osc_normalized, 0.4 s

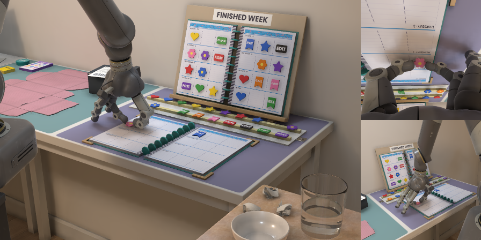R 471 -218 18, 18 -3 -98, 41 91 5, 24, tips 0 -27 158, 30 110 168, 0 20 160, -30 111 168. Base. Camera -916 -667 589, 91 20 -36, 21 -98 -2

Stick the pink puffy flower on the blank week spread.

[0.001, -0.004, -0.024, 0.000, 0.000, 0.000, 0.73, 0.000, -0.010, 0.006, 0.000, 0.000, 0.000, 0.000, 0.016, 0.009, 0.000, 0.000, 0.000, 0.000, 0.000, 0.000]
